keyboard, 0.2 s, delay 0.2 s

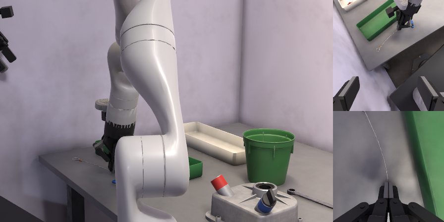R -133 460 1360, -16 94 31, 89 0 46, 0. L -402 197 1375, 55 82 13, 3 14 -99, 85. Camera 488, 0 23 97, 100 -1 0

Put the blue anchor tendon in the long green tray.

R> d2 r35 s3
